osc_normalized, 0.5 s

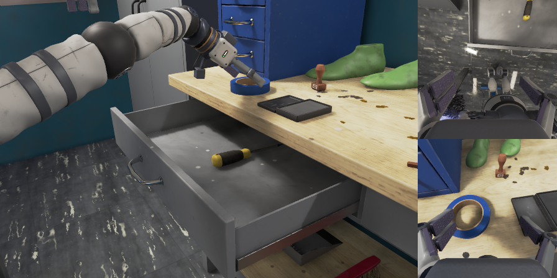R 723 -53 930, 74 -14 -66, -22 -97 -5, 120. L 383 135 1110, 0 0 -100, 0 -100 0, 120. Camera 154 -714 1152, 50 76 -41, 83 -56 -5

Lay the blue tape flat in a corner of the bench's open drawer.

[0.014, 0.013, -0.014, -0.003, -0.018, 0.003, -1.00, 0.000, 0.001, 0.000, 0.000, 0.000, 0.000, -1.00]
